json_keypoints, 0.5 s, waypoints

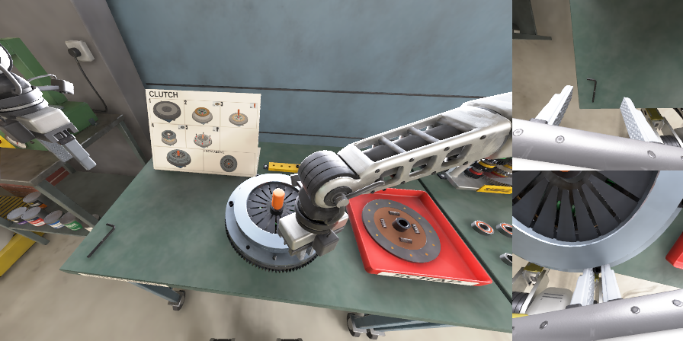R 257 -103 115, -9 -4 -99, 40 -92 0, 12. L 419 419 232, -1 0 -100, -34 -94 1, 72. Base. Head 0 45. Camera 121 0 494, 71 0 -71, 0 -100 0
{"right": {"points": [268.6, -97.9, 233.9, 250.8, -88.0, 114.6, 263.7, -117.4, 114.5]}, "left": {"points": [419.4, 419.8, 352.0, 403.2, 376.1, 232.3, 434.4, 462.6, 231.8]}, "base": [0.0, 0.0, 0.000], "head": [0.001, 0.786]}

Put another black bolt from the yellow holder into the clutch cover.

{"right": {"points": [268.0, -97.5, 231.0, 248.2, -83.1, 111.6, 265.1, -121.6, 111.6]}}
